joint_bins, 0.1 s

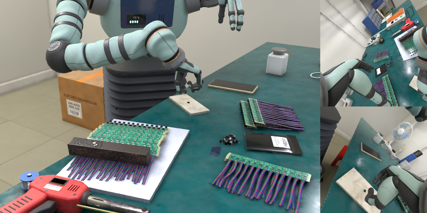R joints 72 26 -48 94 107 -87 -9, 471 66 35, -1 5 -100, -22 98 5, 7, tips 15 26 90, 15 54 92, 5 37 62. L joints 102 69 -55 124 111 -115 114, 515 148 243, 0 0 -100, -100 0 0, 81, tips 13 10 103, 18 -89 104, 3 -90 105. Torso joints 129. Camera 1371 -207 392, -90 19 -39, 20 98 1

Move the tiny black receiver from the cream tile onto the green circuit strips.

126 127 127 126 126 129 126 22 128 128 128 128 128 128 128 128 128 128 128 128 128 128 128 128 255 128 128 128 128 128 128 128 128 128 128
